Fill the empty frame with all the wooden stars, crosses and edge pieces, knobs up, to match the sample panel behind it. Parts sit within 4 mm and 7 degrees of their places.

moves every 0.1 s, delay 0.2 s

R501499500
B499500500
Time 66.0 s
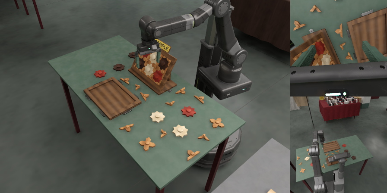C541 R500691536500600500409500459110e587619565

B496500501
B492500502
B488501503
B485501504
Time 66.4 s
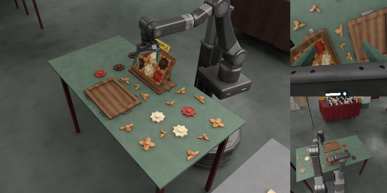C541 R499691537500600500409500458110e586619566

B481501505
B477500505
B473501506
B470501507
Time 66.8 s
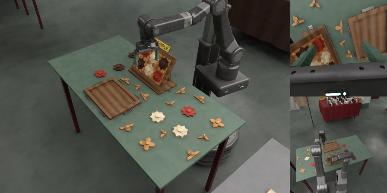C541 R497691544500600500410500457110e584619573

B467501508
B463501509
B460501510
B456501511
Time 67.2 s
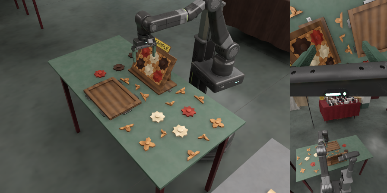C541 R493691553500600500411500455110e579619585

B453502511
B450502512
B448501513
B445501513
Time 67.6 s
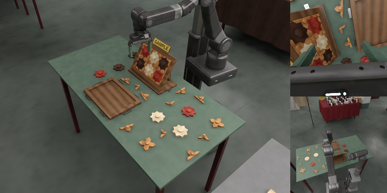C541 R487691567500600500412500452110e572619602

R501500500 B443502514
B440502515
B437501515
B435501515
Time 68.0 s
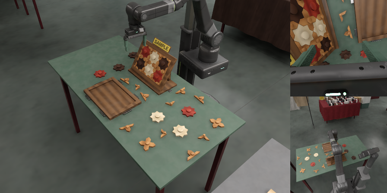C541 R478691586500600500415500448110e562619623

B434502516
B432502517
B430502517
B429502517
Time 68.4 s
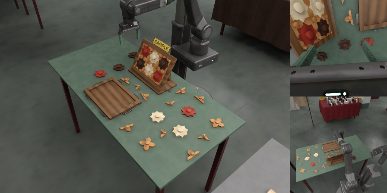C541 R469691603500600500417500444110e550619646

B428502517
B427501518
B425501518
B425502518
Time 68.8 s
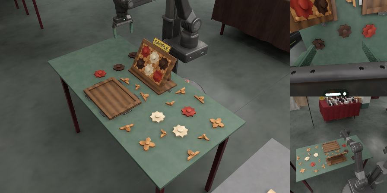C541 R456691623500600500420500440110e535619670

B425502518
B424502519
B424502519
B425502518
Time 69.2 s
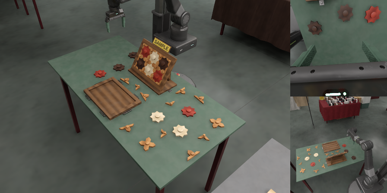C541 R442691644500600500424500435110e518619695

B425501518
B425501518
B426502518
B427502518
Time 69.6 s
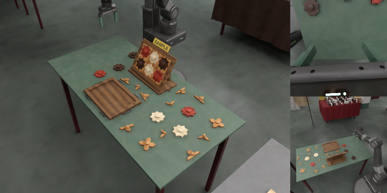C541 R425691666500600500428500431110e500619719

B428502518
B429502517
B431502516
B433501516
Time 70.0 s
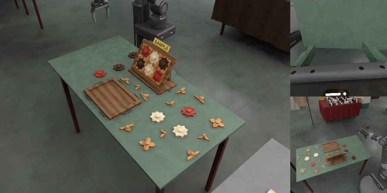C541 R412691681500600500431500427110e482619741

B435501516
B436502516
B438502515
B441501514
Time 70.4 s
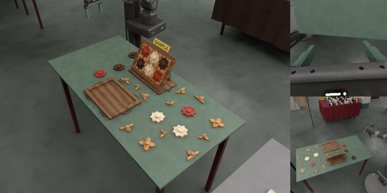C541 R397691697500600500435500424110e464619760

B444501514
B446502513
B448502512
B451501512
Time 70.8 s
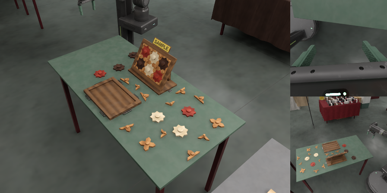C541 R383691710500600500438500421110e447619776

B455501511
B458501510
B461501510
B465501509
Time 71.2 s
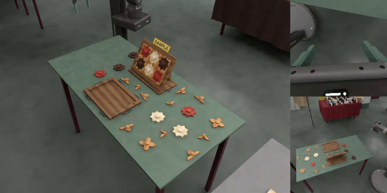C541 R371691720500600500441500419110e433619788

B468501508
B471501507
B475501506
B479501505
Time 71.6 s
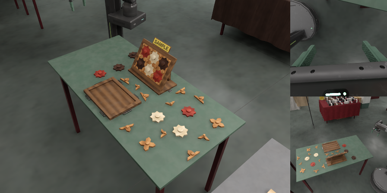C541 R363691727500600500443500418110e424619796

B483501504
B486501503
B490500502
B494500502
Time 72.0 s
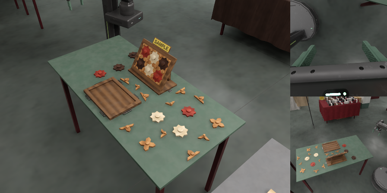C541 R358691731500600500444500417110e418619801

hold
B498499501
B496497503
B493494505
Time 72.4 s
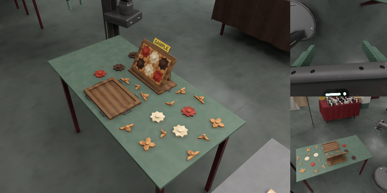C541 R358691731500600500444500417110e417619802

B490492507
B486489509
B484487511
B481484513
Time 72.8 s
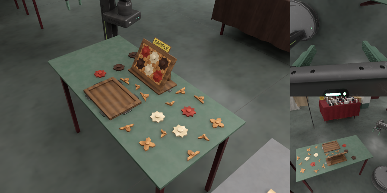C541 R354691729500600500446500416110e412619801

B478482515
B476480518
B474478519
B471476521
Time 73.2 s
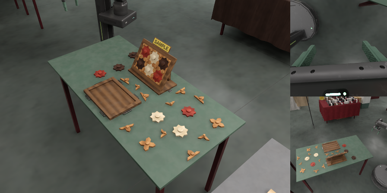C541 R349691724500600500450500413110e403619799

B468474523
B465471525
B463469526
B461467527
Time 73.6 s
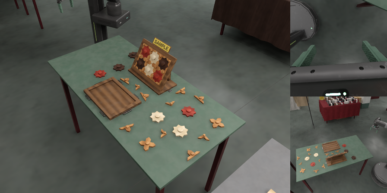C541 R341691717500600500456500410110e390619795

B459466529
B457464531
B455462532
B454460534
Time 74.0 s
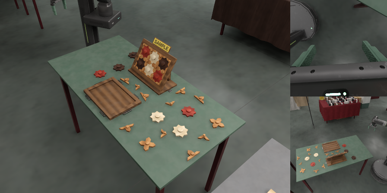C541 R329691705500600500465500406110e373619788

B452459535
B450458536
B449457537
B448455538
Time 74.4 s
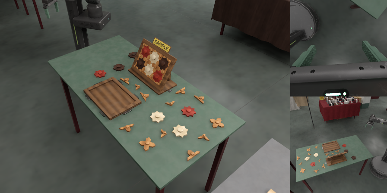C541 R320691693500600500474500403110e353619778

B447454538
B446453539
B445453540
B444452540
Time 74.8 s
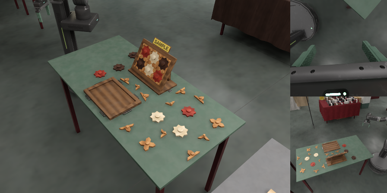C541 R309691674500600500487500401110e333619765

B443451541
B443451541
B443451541
B443451542
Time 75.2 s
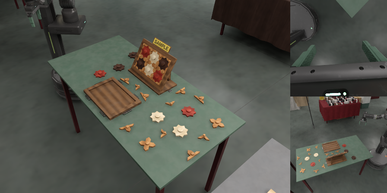C541 R302691657500600500498500400110e313619749

B443450542
B443450541
B443451541
B443452541
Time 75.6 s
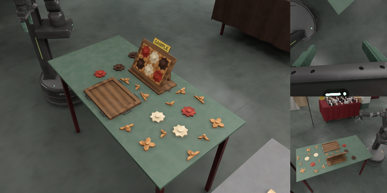C541 R295691635500600500513500401110e296619729

B444452540
B445453540
B446453539
B447454539
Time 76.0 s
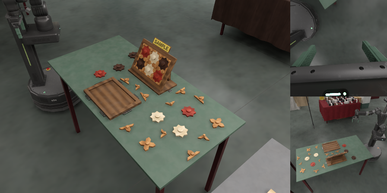C541 R292691618500600500523500403110e281619709

B448455538
B449457537
B451458535
B452459534
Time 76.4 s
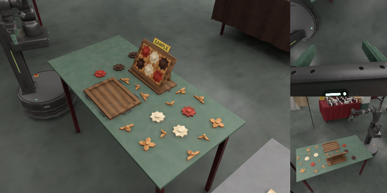C541 R292691597500600500536500407110e269619688

B454461533
B455463532
B457464531
B459465530
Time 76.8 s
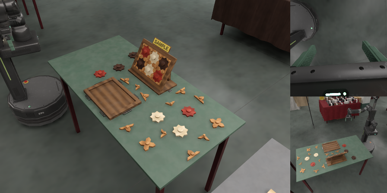C541 R292691582500600500544500410110e261619669

B462467528
B464470526
B466472524
B468474522
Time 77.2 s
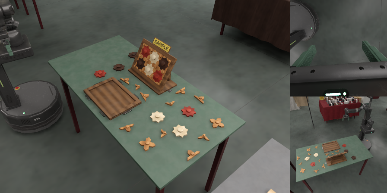C541 R295691568500600500551500414110e256619652

B471476521
B474478519
B476480517
B479482515
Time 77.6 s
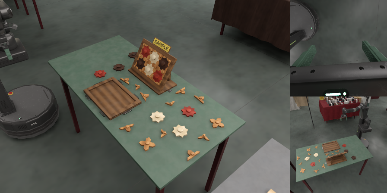C541 R297691558500600500557500418110e253619639

B481485513
B484488511
B487490509
B491492507
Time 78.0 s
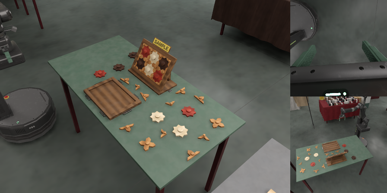C541 R299691551500600500560500420110e252619631

B493494505
hold
B498498502
B497494504
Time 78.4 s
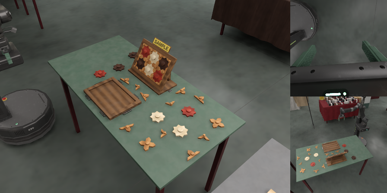C541 R300691549500600500561500421110e251619627

B493487509
B489479514
B484471519
B481464524
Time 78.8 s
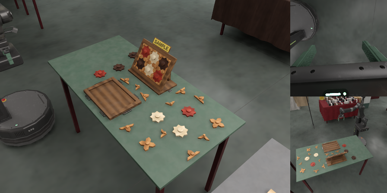C541 R305691545500600500564500423110e254619622

B478458528
B476452532
B473447535
B471443538
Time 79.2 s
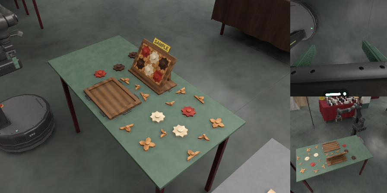C541 R319691533500600500571500429110e261619607

B470441540
B470439541
B469438541
B469438541
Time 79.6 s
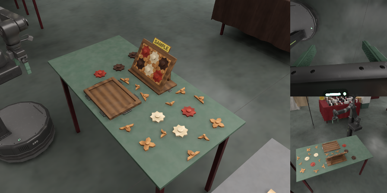C541 R337691522500600500578500437110e273619587

B469440541
B471442539
B473445536
B474450533
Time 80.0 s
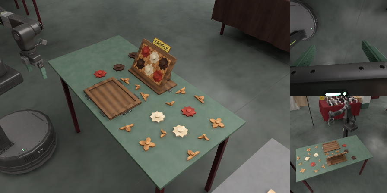C541 R360691510500600500585500447110e288619567

B477455530
B480461527
B483468522
B486475517
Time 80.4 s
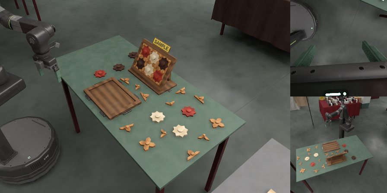C541 R378691504500600500590500455110e301619554

B491483512
B495491507
hold
hold
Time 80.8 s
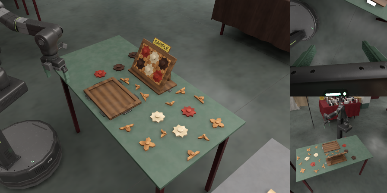C541 R386691502500600500591500459110e306618549

hold
hold
hold
R499499501 B500497499
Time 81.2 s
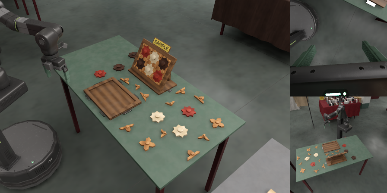C541 R386691502500600500591500459110e306619549

B501491497
B501485494
B502478491
B502472488
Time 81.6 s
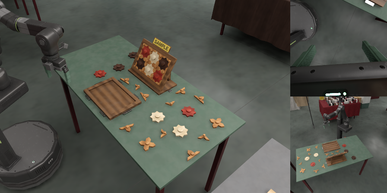C541 R388691500500600500591500458110e310619547

B503465486
B503460484
B503455482
B503450480
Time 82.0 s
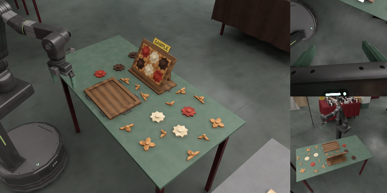C541 R400691489500600500589500454110e323619539

B504445478
B504441476
B504437475
B504434473
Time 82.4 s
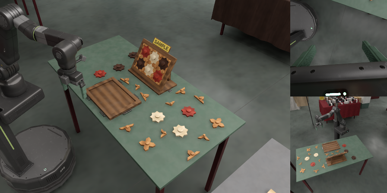C541 R417691470500600500586500449110e344619525

B504432472
B504431472
B505429472
B505429471
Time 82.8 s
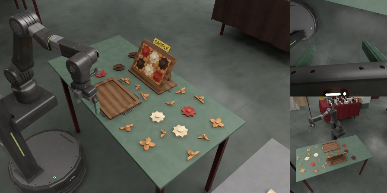C541 R439691442500600500581500441110e369619506

B504429471
B504429472
B504431472
B504433473
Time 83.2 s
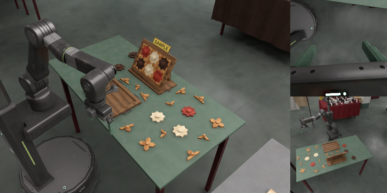C541 R458691414500600500575500434110e393619484

B504435474
B504438475
B504443476
B504447478
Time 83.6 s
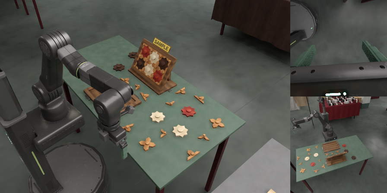C541 R471691390500600500570500429110e413619462

B504451481
B503456483
B503462484
B502468487
